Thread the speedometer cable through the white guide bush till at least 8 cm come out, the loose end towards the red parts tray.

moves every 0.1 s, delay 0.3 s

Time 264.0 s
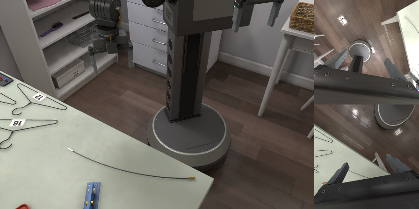C543 R462637441500600500595500530110e420546482 L572597439500600500405500470110e606518503

hold
R500497500 L500497500
R500491500e500491500 L500491500e500491500
R500482500e500482500 L501482500e500482500
R501475501e500476500 L501475500e500476500
R501473501e501475502 L501473501e500476501
R500474500e501476502 L500474501e500477501
R500477500e500477501 L500477500e500478501
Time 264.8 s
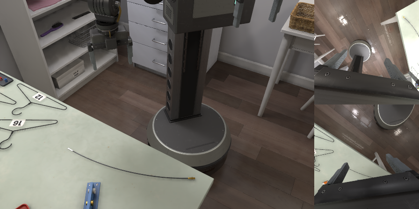C543 R462630441500600500595500530110e420540482 L572590439500600500405500470110e605512503

R500478500e500478500 L500478500e500478500
R500479500e500479499 L500479500e500478500
R500483500e499481497 L500483500e501479498
Re499489497 Le501487498
hold
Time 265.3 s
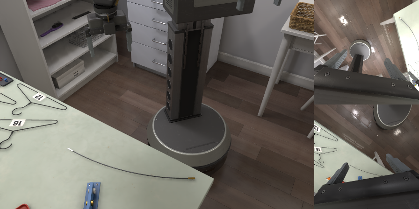C543 R462618441500600500595500530110e420528483 L572578439500600500405500470110e605500503

hold
hold
hold
hold
R501499500
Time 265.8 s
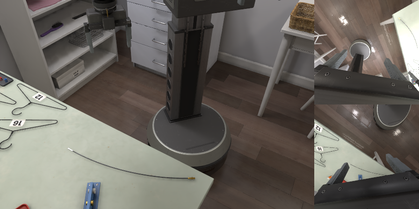C543 R462617441500600500595500530110e420526482 L572577439500600500405500470110e605497503

R501500498499499500500
R503501495498496499500
R505502493496494497500
R507502489494492496500e491514500
R508503486493489496500e489518499
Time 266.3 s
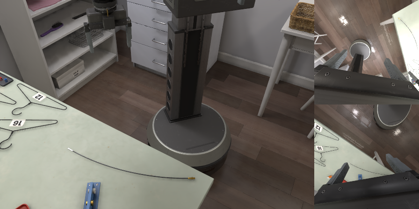C543 R463617441501600499595500532110e420526482 L572576439500600500405500470110e605497503

R510503482491486496500e489520498
R513503479489484495500e488523499
R515502475486483494500e487527499
R517500473483482495500e485532499
R517498471481481495500e487536498
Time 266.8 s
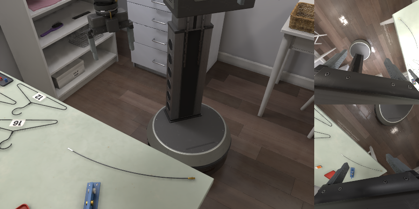C543 R468618432511598485584499554110e415535481 L572577439500600500405500470110e605497503

R519496469479480496500e486540498
R519493466477480497500e487543498
R519489464474480498500e489548498
R517485463472482500500e491552497
R515481463470484501500e493555498
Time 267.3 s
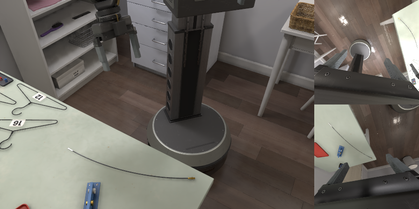C543 R476617418526588462565513575110e408552480 L572576439500600500405500470110e605497503

R511479464468487503500e495559497
R507476464467490505500e500562498 Le500500500
R502474466467494508500e504564497
R495473468468498510500e510564497
R489474471470502511500e514567497
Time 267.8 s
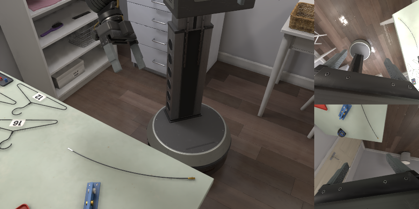C543 R483608400539561431543555572110e406580479 L572577439500600500405500470110e605498503

R482476474472506513500e520565498
R475481478475510515500e525565498
R469487483479515516500e531565498
R464494487484518517500e537563498
R461502492490520518500e542560498
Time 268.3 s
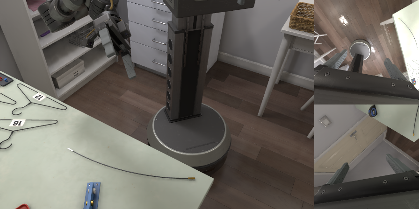C543 R476596385526526407529590534110e414611478 L572576439500600500405500470110e605497503

R460513498496521518500e547557499
R461523503502521517500e551553499
R461533506509521516500e555549499
R463543508515521514500e557541498
R465553506522519510500e558534494
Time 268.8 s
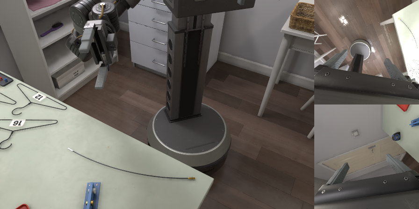C543 R455601382485516402504599516110e434640478 L572576439500600500405500470110e605497503

R467565499529517504500e552522486
R470567489532514497500e539507478
R475561483530511492500e521496475
R480551481525509489500e508489475
R483544483522509489500e501485475
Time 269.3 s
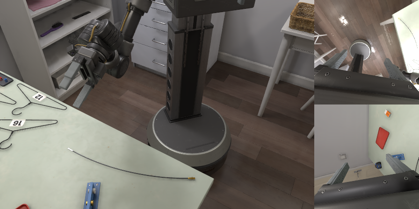C543 R439627382459548422503586551110e459654473 L572576439500600500405500470110e605497503

R485539487520509489500e498483476
R488535491520508490500e497483478
R491532495519507490500e497484480
R493530499518507491500
R494527502517506492500
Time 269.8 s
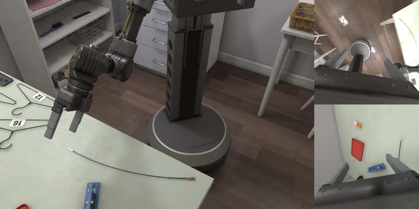C543 R431651374463582457527554580110e462647461 L572576439500600500405500470110e605497503

R497524505516506492500
R499520506515505492500
R500517507514505493500
R500514508512504494500e496490492
R500512508511504495500
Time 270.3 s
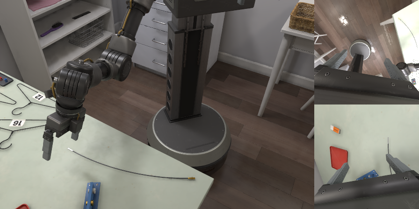C543 R429663375472595484540527588110e461640453 L572576439500600500405500470110e605497503

R501510508510503495500
R502508507508503496500
R502506506506502496500
R501504504505501497500
R500502503503501498500
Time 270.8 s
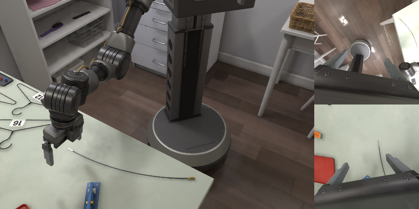C543 R429669379480598504547506588110e460635448 L572576439500600500405500470110e605497503

R500501502
hold
hold
R503506505501500500460
R505513510501500500460
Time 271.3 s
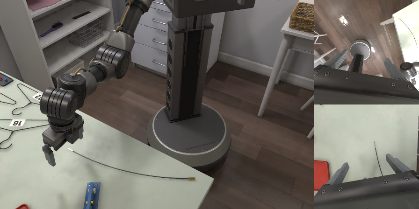C543 R429671380483598509549500587110e460634447 L572576439500600500405500470110e605497503

R506518514500499500460
R506520516
R507523516500499500460
R506524513500500500460
R504521508500500500460
R502517504500500500471
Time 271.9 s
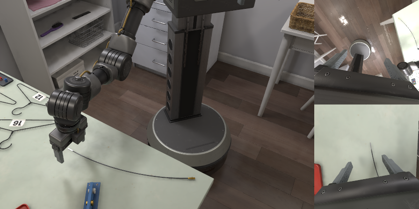C543 R431678386483598509548500588073e463642454 L572576439500600500405500470110e605497503

R501512502
R501508501
hold
hold
R500501500
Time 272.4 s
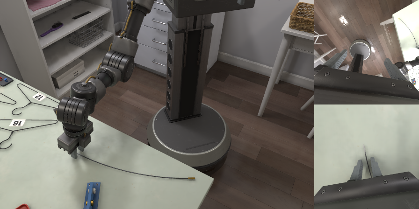C543 R433687389483598509548500588024e463645457 L572576439500600500405500470110e605497503

R500501500500500500476
hold
hold
hold
hold
hold
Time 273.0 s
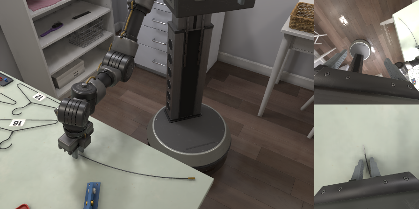C543 R433687389483598509548500588002e463645457 L572576439500600500405500470110e605497503

hold
hold
R505495495500498500500
R511489489500496500500
R521485481500493500500
R528486476500490500500
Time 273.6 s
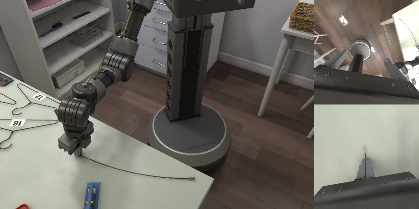C543 R433687389483598509547500588001e464645457 L572576439500600500405500470110e605497503

R532491473500487500500
R533497471500487500500
R533500470500487500500
R533500470499487500500
R534500471499487500500
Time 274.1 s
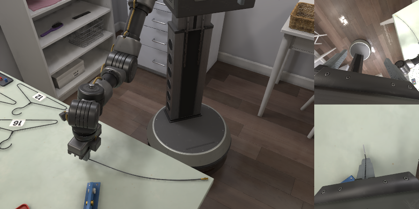C543 R445682378482598506533500595001e469640449 L572576439500600500405500470110e605497503

R534500471500487500500
R533500471500487500500
R532500471499487500500
R524501473499489499500e516471479
R513501477500491499500e513468480
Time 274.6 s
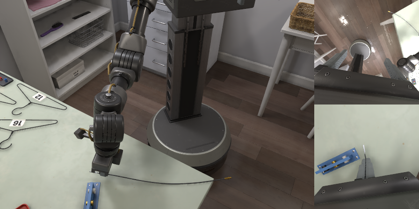C543 R462683364481598503511499599001e477629438 L572576439500600500405500470110e605497503

R500501486500494500500e505475486
R493500494e498486493
R492500498e496494500
hold
hold
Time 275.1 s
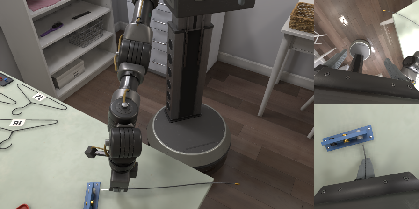C543 R470683353481598500495499600001e481616430 L572577439500600500405500470110e605497503

hold
hold
hold
hold
hold
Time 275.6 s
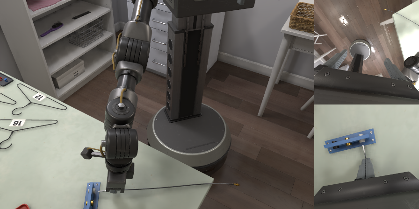C543 R468683353481598499495500600001e481615429 L572576439500600500405500470110e605497503

hold
hold
hold
hold
hold
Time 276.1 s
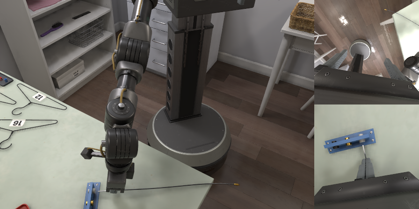C543 R468683353481598499495500600001e481615429 L572576439500600500405500470110e605497503

R498500501
R496500501
R495499501500499500500
R494499500
R493500500
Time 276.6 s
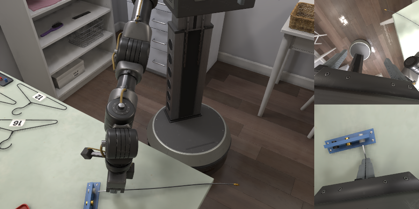C543 R468683353481598499495500600001e481615430 L572576439500600500405500470110e605497503

R494500500
R496499500
hold
R497500500
hold
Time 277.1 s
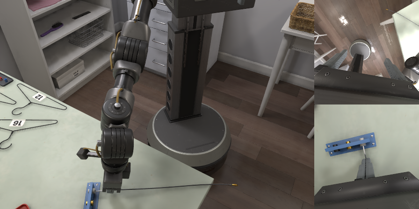C543 R465683353481598499494500600001e479615429 L572576439500600500405500470110e605497503

hold
hold
R500499501
R502499501
R503499501
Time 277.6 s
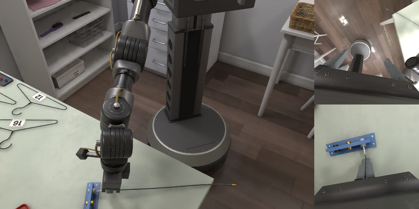C543 R465683353481598499494500600001e479614429 L572576439500600500405500470110e605497503

R502498500
R502498500
hold
hold
R500500500
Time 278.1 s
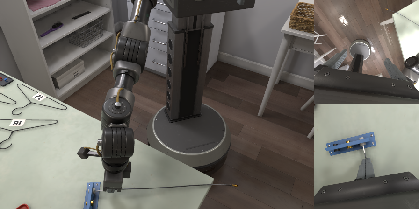C543 R466683353481598499494500600001e480616430 L571576439500600500405500470110e605497503

hold
hold
hold
hold
R499500501
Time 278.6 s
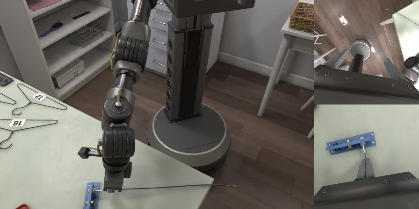C543 R466683353481598499494500600001e480615430 L572576439500600500405500470110e605497503

R498500501
R496500500
R495499500
R496499500
hold
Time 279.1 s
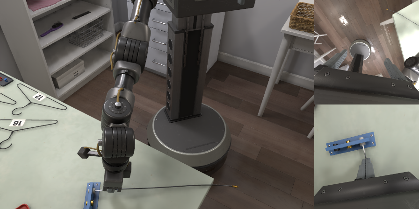C543 R466683353481598499494500600001e479615430 L572576439500600500405500470110e605497503

R500500500
hold
hold
R496500500
R492501500
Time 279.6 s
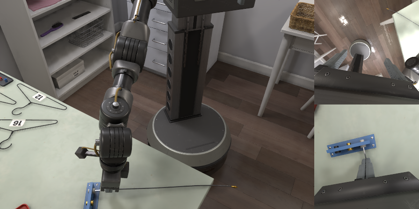C543 R465683353481598499494500600001e479615430 L572576439500600500405500470110e605497503

R488501499
R486501499
R487500499
R489500500500500500513
R494499500
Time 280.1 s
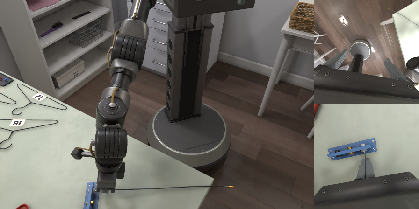C543 R460683353481598499494500600001e478611428 L572576439500600500405500470110e605497503

hold
R500500501
R501500501500500500522
R509500501
R520499500
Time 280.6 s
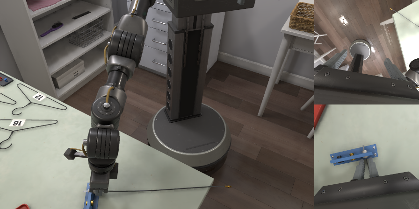C543 R457683353481598499494500600014e477609427 L572576439500600500405500470110e605497503

R532500501
R540499502
R545499503
R543499502
R535499502
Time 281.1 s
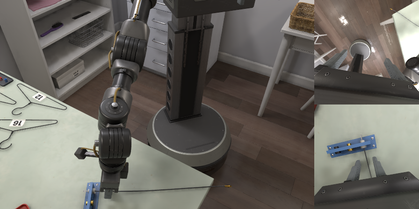C543 R469683353481598499494500600036e481616430 L572576439500600500405500470110e605497503

R525500502500500500500
R512500501
R505500500
hold
hold
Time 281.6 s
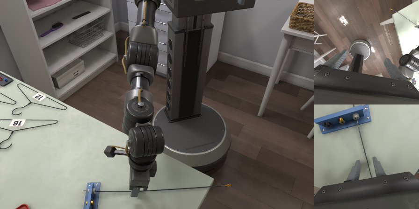C543 R484683354481598499494500600036e488620431 L572576439500600500405500470110e605497503

hold
hold
hold
hold
hold
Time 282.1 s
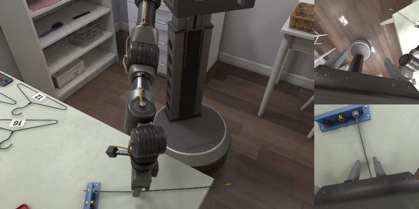C543 R484683354481598499494500600036e488620431 L572576439500600500405500470110e605497503

hold
hold
hold
hold
hold
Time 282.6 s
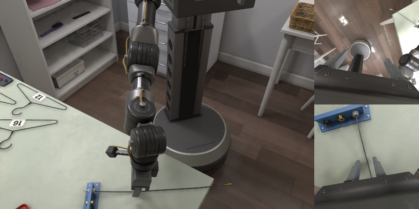C543 R484683354481598499494500600036e488620431 L572576439500600500405500470110e605497503

hold
hold
hold
hold
hold
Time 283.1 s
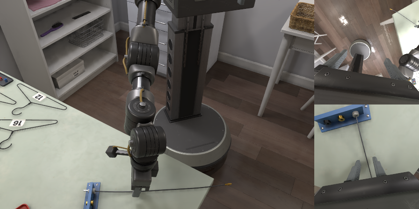C543 R484683354481598499494500600036e488620431 L572576439500600500405500470110e605497503

hold
hold
hold
hold
hold
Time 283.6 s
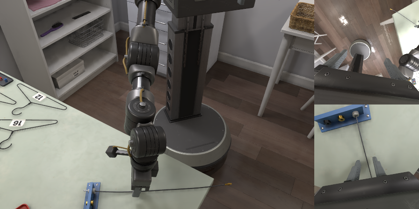C543 R484683354481598499494500600036e488620431 L572576439500600500405500470110e605497503

hold
hold
hold
hold
hold
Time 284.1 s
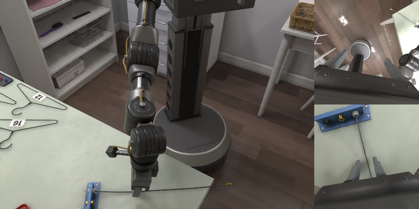C543 R484683354481598499494500600036e488620431 L572576439500600500405500470110e605497503

hold
hold
hold
hold
hold
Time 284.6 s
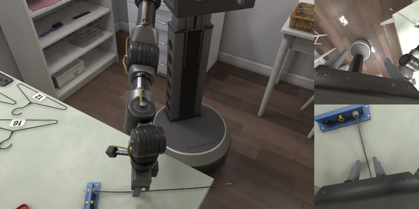C543 R484683354481598499494500600036e488620431 L572576439500600500405500470110e605497503

hold
hold
hold
hold
R500506500500499500488
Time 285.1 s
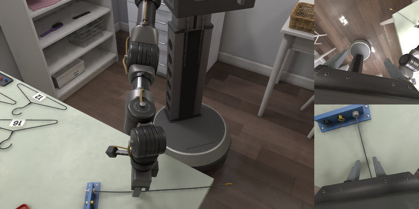C543 R484683354481598499494500600036e488620431 L572576439500600500405500470110e605497503

R500512500500498500500
R500513500500498500500
R500509500
R501504500500499500500
hold
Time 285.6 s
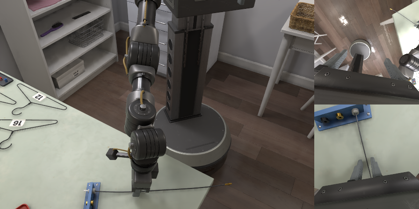C543 R484686354481598499492500600024e488620431 L572576439500600500405500470110e605497503

hold
R500500500500500500476
hold
hold
hold
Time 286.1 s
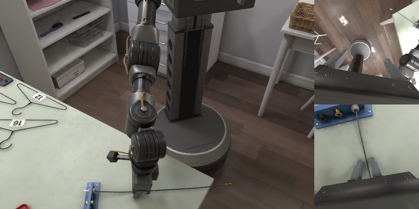C543 R484687354481598499491500600024e489619430 L572576439500600500405500470110e605497503

hold
hold
R495499500
R488497500
R480496499500501500500
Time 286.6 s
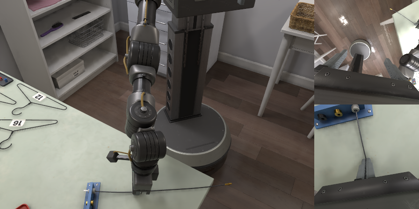C543 R484687354481598499491500600002e489619430 L572576439500600500405500470110e605497503

R475497499
R473497499499502500500
R472497498
R472498499500501500500
R472498499500501500500
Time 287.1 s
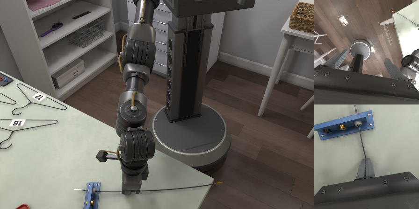C543 R473686353481598499493500600002e484617430 L572576439500600500405500470110e605497503

R478499499
R484499499500501500520
R491499500
hold
hold
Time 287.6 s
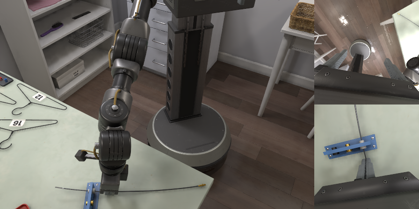C543 R463686353481598499495500600002e479610427 L572576439500600500405500470110e605497503

hold
hold
hold
hold
hold
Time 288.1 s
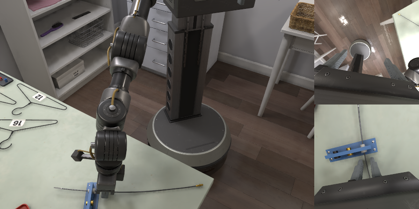C543 R462685353481598499495500600022e479609427 L572576439500600500405500470110e605497503

hold
R500490500500500500538e494498500
R500480500e489498501
R499469500e487499502
R500463501e490500502
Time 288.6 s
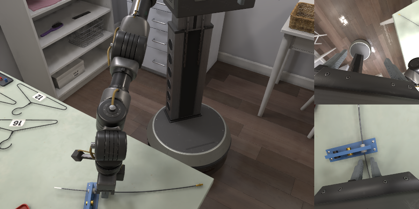C543 R462684353481598499495500600023e478609427 L572576439500600500405500470110e605497503

R499459501
R499459501
R500465501
R500472501
R500484501
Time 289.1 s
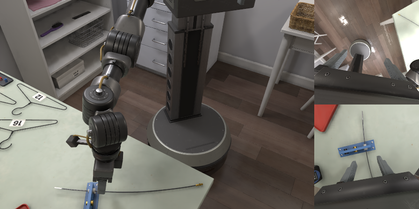C543 R462667353481598499495500600060e473608428 L572576439500600500405500470110e605497503

hold
hold
hold
hold
hold
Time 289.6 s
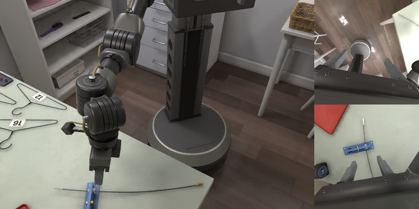C543 R461659353481598499495500600060e473607427 L572576439500600500405500470110e605497503

hold
hold
hold
hold
hold
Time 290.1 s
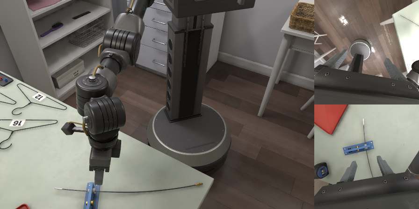C543 R462659353481598499495500600060e473607427 L572576439500600500405500470110e605497503

hold
hold
hold
hold
hold
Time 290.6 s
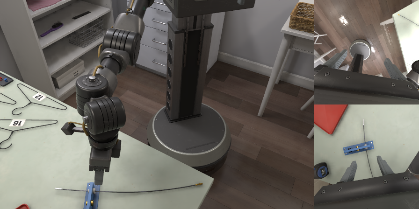C543 R462659353481598499495500600060e473607427 L572576439500600500405500470110e605497503

hold
hold
hold
hold
hold
